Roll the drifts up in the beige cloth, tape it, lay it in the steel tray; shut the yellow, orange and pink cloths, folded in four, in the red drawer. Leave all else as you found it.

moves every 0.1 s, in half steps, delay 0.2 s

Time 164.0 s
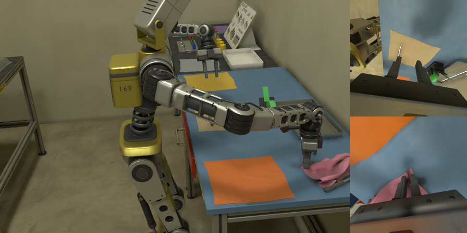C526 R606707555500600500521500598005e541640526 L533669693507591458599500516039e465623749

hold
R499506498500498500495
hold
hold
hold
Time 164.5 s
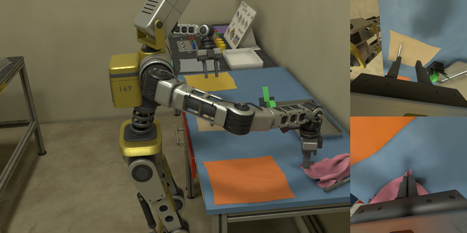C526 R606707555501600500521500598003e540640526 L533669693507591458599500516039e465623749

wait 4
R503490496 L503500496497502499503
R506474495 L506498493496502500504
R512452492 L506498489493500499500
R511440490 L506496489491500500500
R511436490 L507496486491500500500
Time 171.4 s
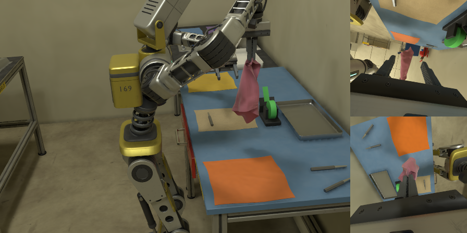C526 R558611580500600500400500493002e524583522 L549659663507541409600500507069e482631747

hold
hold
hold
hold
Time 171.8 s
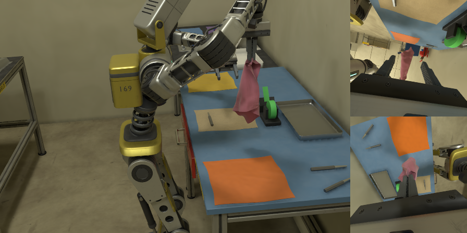C526 R558611580500600500400500493002e524583522 L549659663507541409600500507069e482631747

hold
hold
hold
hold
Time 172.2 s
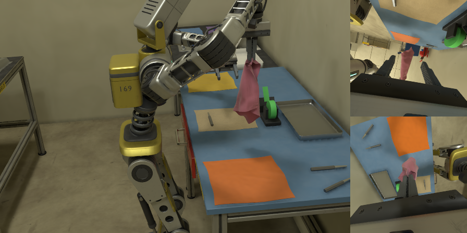C526 R558611580500600500400500493002e524583522 L549659663507541409600500507069e482631747

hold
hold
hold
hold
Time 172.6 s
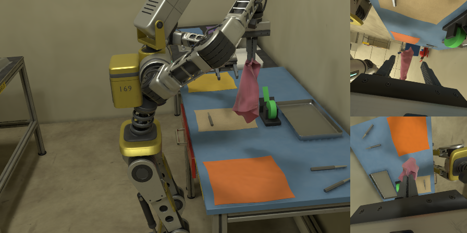C526 R558611580500600500400500493002e524583522 L549659663507541409600500507069e482631747

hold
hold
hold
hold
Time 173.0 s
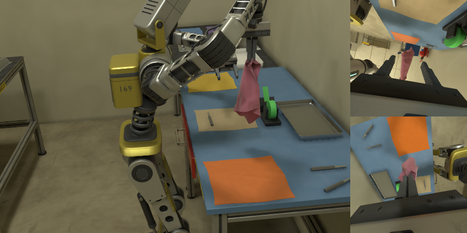C526 R558611580500600500400500493002e524583522 L549659663507541409600500507069e482631747

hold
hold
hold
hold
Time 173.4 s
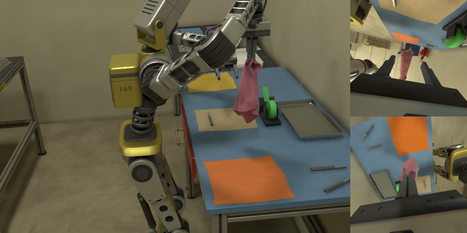C526 R558611580500600500400500493002e524583522 L549659663507541409600500507069e482631747

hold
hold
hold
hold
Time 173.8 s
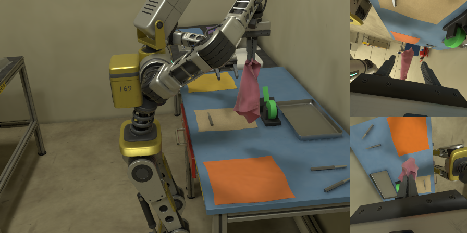C526 R558611580500600500400500493002e524583522 L549659663507541409600500507069e482631747

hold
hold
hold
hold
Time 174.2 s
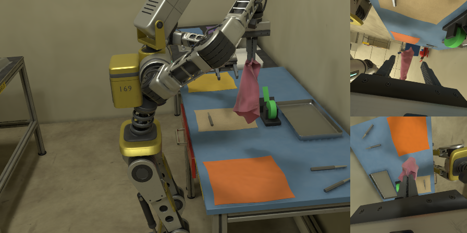C526 R558611580500600500400500493002e524583522 L549659663507541409600500507069e482631747

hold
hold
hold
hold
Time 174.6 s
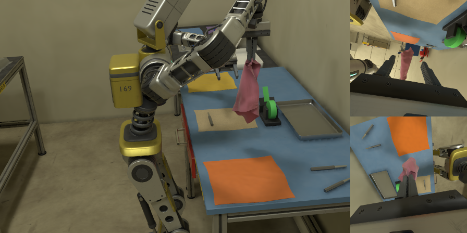C526 R558611580500600500400500493002e524583522 L549659663507541409600500507069e482631747

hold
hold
R500500504500508500500
R500502509500516500500e496490506
R499502516500524500500e495486509
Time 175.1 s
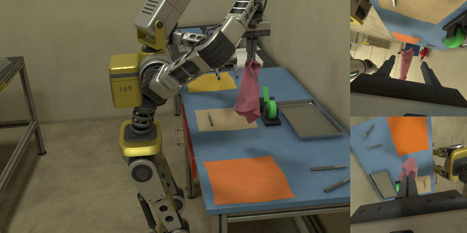C526 R558611580500600500400500494002e524582522 L549659663507541409600500507069e482631747

R498502519500530500500
R498502519500532500500
R500502518500532500500
R500502520500532500500
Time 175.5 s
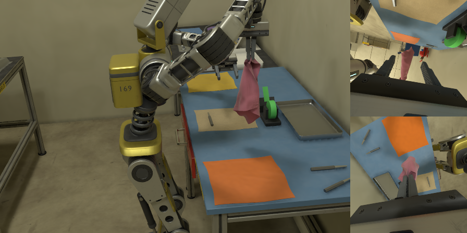C526 R558611583500600500401500513002e524580524 L549659663507541409600500507069e482631747

R499502521500532500500
R499502521500532500500
R498502519502532499500e495484513
R498502519502532499500
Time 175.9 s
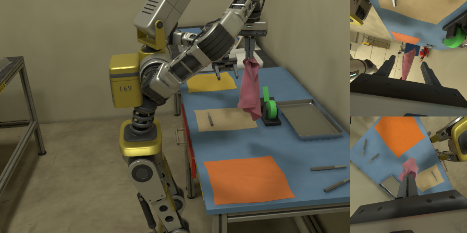C526 R558612587500600500407500536002e524578528 L549659663507541409600500507069e482631747

R498500519500532500500
R500502520500532500500
R500502520500532500500
R500502518500534500500
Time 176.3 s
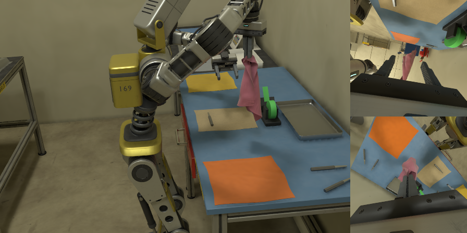C526 R557612591500600500418500557002e523575531 L549659663507541409600500507069e482631747

R498502519500534500500
R499502521500532500500e495486518
R499502521500532500500e493484519
R500500518502532499500e494488516
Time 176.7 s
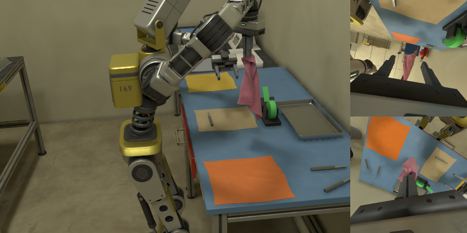C526 R557613595500600500433500574002e524573533 L549659663507541409600500507069e482631747

R500502518500532500500e496490515 Le503494501
R500502518500530500500e497490517
R499502516500526500500
R499500512500520500500
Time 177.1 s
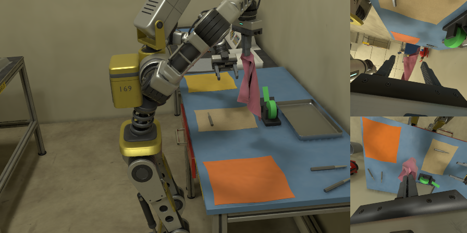C526 R557613599500600500455500589002e522570538 L549659663506541409600500507069e482630747

R500500509500514500500
R500500504500508500500
hold
hold
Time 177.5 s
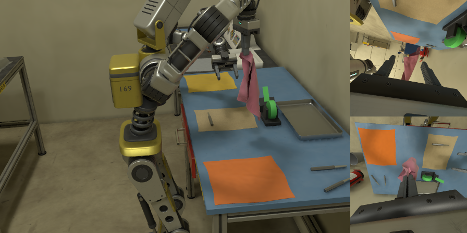C526 R557613602500600500467500594002e522569540 L549659663507541409600500507069e482630747

hold
hold
hold
hold
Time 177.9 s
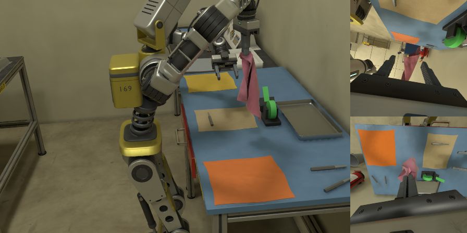C526 R557613602500600500467500595002e522569540 L549659663507541409600500507069e482630747

R500500500500490500500
R500500500500480500500
R500500500500470500500
R500500500500464500500
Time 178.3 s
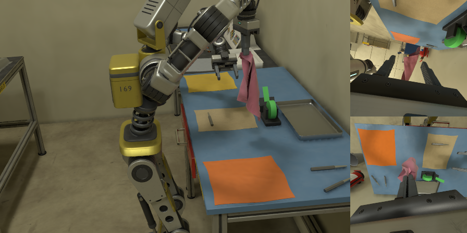C526 R557613602500600500465500594002e522569540 L549659663507541409600500507069e482630747

R500500500500462500500e505506497
R500502500500462500500
R500500500500462500500
R500500500500460500500
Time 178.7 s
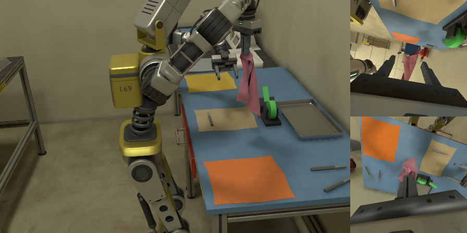C526 R557613602500600500440500580002e524571539 L549659663507541409600500507069e482630747

R500500500500460500500
R500500500500462500500e505506497
R500500500501462502500
R500500500500462500500
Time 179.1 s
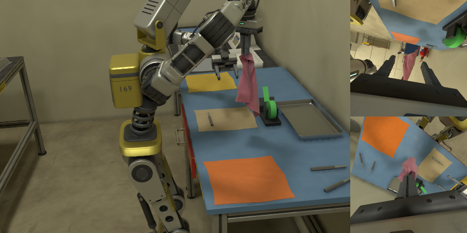C526 R557614602500600500419500559002e526574538 L549659663507541409600500507069e482630747

R500500500500460500500
R500500500500460500500
R500500500500462500500e506506499
R500500500500462500500
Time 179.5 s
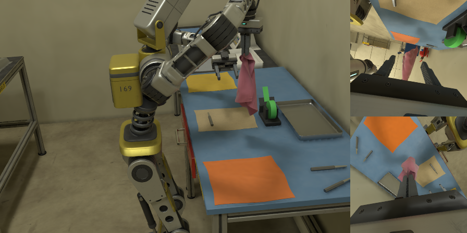C526 R557614602500600500406500533002e529576538 L549659663507541409600500507069e482630747

R500500500500462500500
R500500500500462500500
R500500500500460500500
R500500500500460500500e504506500
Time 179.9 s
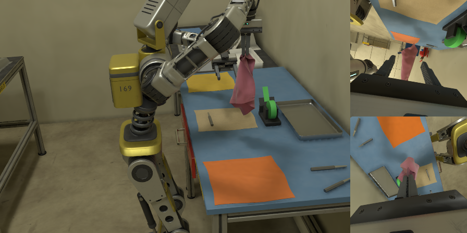C526 R557614602500600500400500506002e530578538 L549659663507541409600500507069e482630747

R500500500500462500500
R500500500500462500500
R500500500500462500500
R500500500500462500500
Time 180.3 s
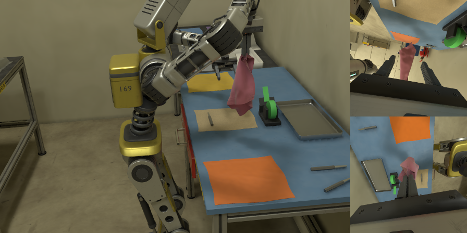C526 R557613602500600500402500480002e531579538 L549659663507541409600500507069e482630747

R500500500500460500500e504504500
R500500500500460500500
R500500500500462500500
R500500500500462500500
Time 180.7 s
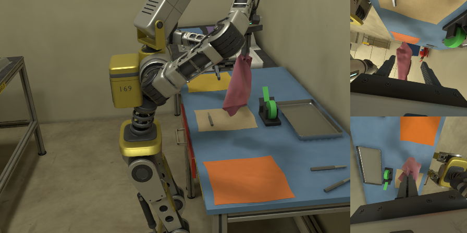C526 R557614602500600500414500449002e533581538 L549659663507541409600500507069e482630747

R500500500500462500500e496494500
R500500500500462500500
R498500501500460500500e497498499
R500500500500460500500
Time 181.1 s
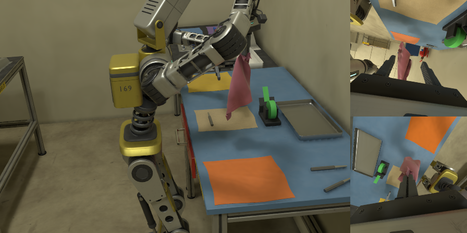C526 R557614602500600500431500427002e533581538 L549659663507541409600500507069e482630747

R500500500500462500500e500500500
R500500500500462500500e494492501
R500500500500462500500
R500498500500460500500
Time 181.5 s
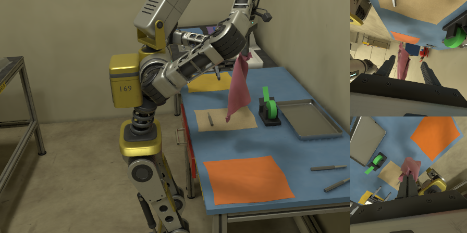C526 R557614602500600500455500411002e533581538 L549659663506541409600500507069e482630747

R500500500500460500500e504506500
R500500500500462500500
R498500501500466500500e497496499
R500500500500468500500e493490499
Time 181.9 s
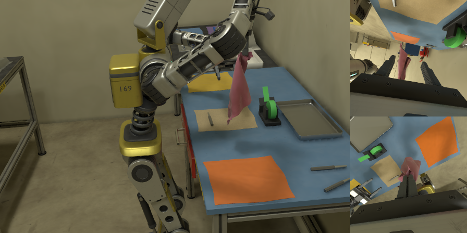C526 R557614602500600500483500401002e534582538 L549659663506541409600500507069e482630747

R500500500500474500500
R500500500500482500500
hold
hold
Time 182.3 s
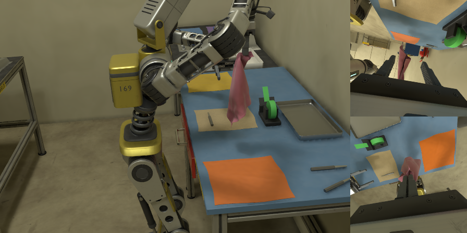C526 R557613602500600500505500400002e533581538 L548659663507541409600500507069e482630747

hold
hold
hold
hold
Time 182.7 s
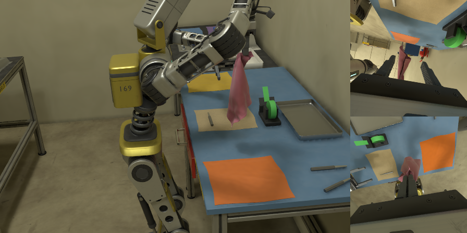C526 R557614602500600500507500400002e533581538 L549659663507541409600500507069e482630747

hold
hold
hold
hold
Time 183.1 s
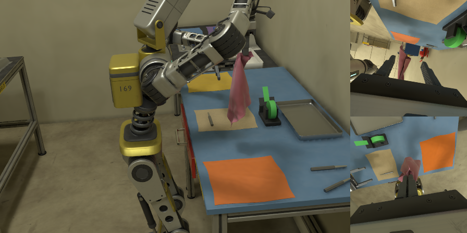C526 R557614602500600500506500400002e533581538 L549659663507541409600500507069e482630747

hold
hold
hold
hold
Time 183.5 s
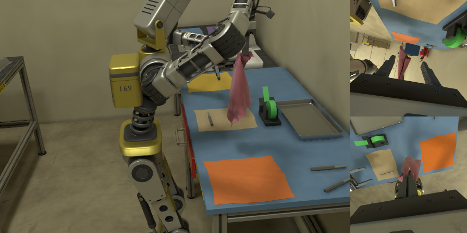C526 R557613602500600500506500400002e533581538 L549659663507541409600500507069e482630747

hold
hold
hold
R500500500500508500500 L501500497
R502500499500518500500 L502498495500500500503
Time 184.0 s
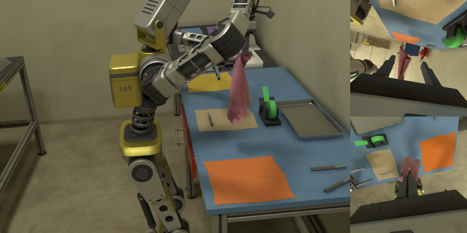C526 R557613602500600500506500400002e533581538 L549659663507541409600500507069e482630747

R503498501500528500500e491490500 L501496493497498499500
R503498501500536500500 L500496491
R500498500500538500500 L500496491497498499500
R500500500500538500500 L502496490
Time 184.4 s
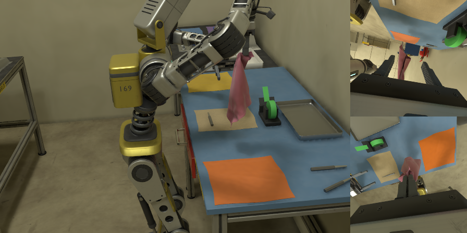C526 R557613602500600500491500400002e532580538 L549658662507540408600500508072e482630747

R502500499500538500500e491490500 L502498490498498501500
R503498501500538500500 L502496490497496499500
R503498501500540500500 L499496489
R502498499500540500500 L500496491498496501503
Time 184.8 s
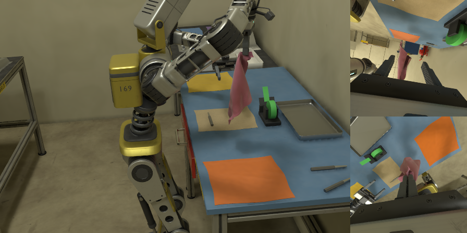C526 R557613602500600500463500407002e531578538 L549658659509538408600500509072e483631747

R502500499500538500500e489488501 L502498490
R500498500500538500500 L502498490497498499500
R501498502500538500500 L502496490
R503498501500538500500 L500496491497498499500
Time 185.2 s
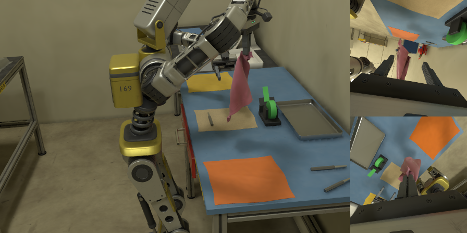C526 R558613602500600500438500422002e529576538 L549657657511537408599500512075e483631747

R502498499500538500500 L502496490
R502498499500538500500e489488501 L502496490498496501500
R502500499500540500500 L502496490
R503500501500540500500 L500498491497498499503
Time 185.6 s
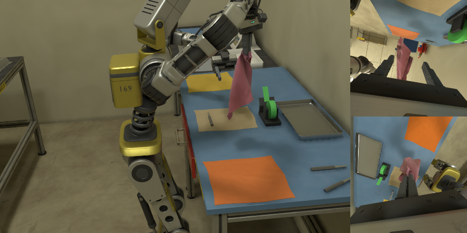C526 R558612602500600500418500443002e527574539 L550656655512536407599500513075e484631747

R503498501500538500500 L500496491497498499500
R500498500500538500500 L500496491497496499500
R500500500500538500500e488488503 L502496490
R502500499500538500500 L502496490
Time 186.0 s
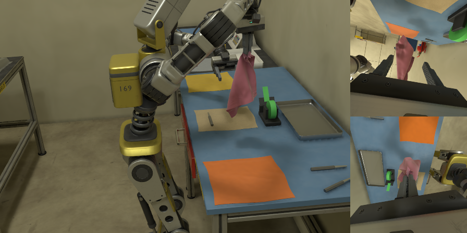C526 R559612602500600500405500469002e526572539 L550655653514534407599500515078e484631747

R503498501500538500500 L502496490497498499500
R503498501500538500500 L502496490497496499500
R502498499500538500500 L500496491
R502500499500538500500e486488504 L500496491498498501503
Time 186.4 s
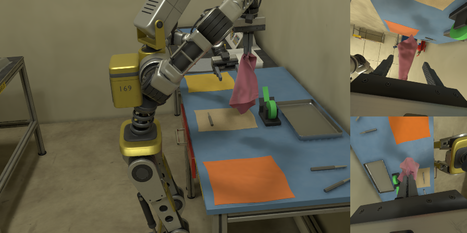C526 R559612602500600500400500497002e524570540 L550655651516533407599499517078e485632747

R500500500500538500500 L502498490497498499500
R501498502500540500500 L502498490497496499500
R503500501500540500500 L502496490
R502500499500538500500 L499496489498498501500
